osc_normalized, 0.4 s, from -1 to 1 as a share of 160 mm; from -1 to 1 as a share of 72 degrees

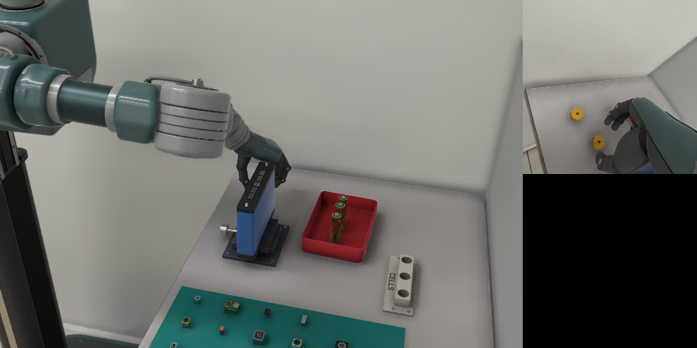R 423 164 845, 1 1 -100, 84 54 2, 44, tips 15 17 124, 24 76 125, 6 76 125, -10 41 66, -21 39 59. Base. Camera 655 -917 1568, -18 83 -54, 98 21 0

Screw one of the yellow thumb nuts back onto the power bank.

[-0.004, -0.001, -0.049, 0.000, 0.000, 0.000, 0.08, 0.000, 0.000, 0.000, 0.000, 0.000, 0.000, 0.000, 0.000, 0.000, 0.000, 0.000, 0.000, 0.000, 0.000, 0.000, 0.000, 0.000, 0.000]
